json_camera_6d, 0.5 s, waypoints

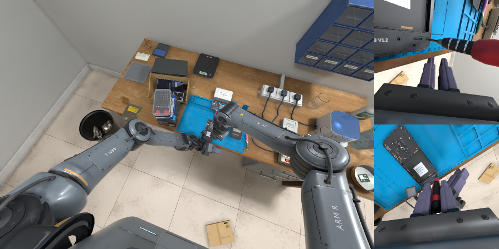R 159 68 819, -1 36 93, 72 65 -25, 19. L 195 171 898, 80 33 50, 54 -5 -84, 12. Camera 886, 0 -36 -93
{"right": {"position": [0.159, 0.068, 0.819], "rotation": [0.695, -0.669, 0.265, 0.719, 0.650, -0.246], "gripper": 0.019}, "left": {"position": [0.195, 0.171, 0.898], "rotation": [0.249, -0.943, 0.218, 0.544, -0.050, -0.837], "gripper": 0.012}}

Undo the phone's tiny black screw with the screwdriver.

{"right": {"position": [0.159, 0.071, 0.822], "rotation": [0.355, -0.872, 0.338, 0.935, 0.329, -0.132], "gripper": 0.000}, "left": {"position": [0.194, 0.171, 0.898], "rotation": [0.249, -0.943, 0.219, 0.545, -0.050, -0.837], "gripper": 0.012}}
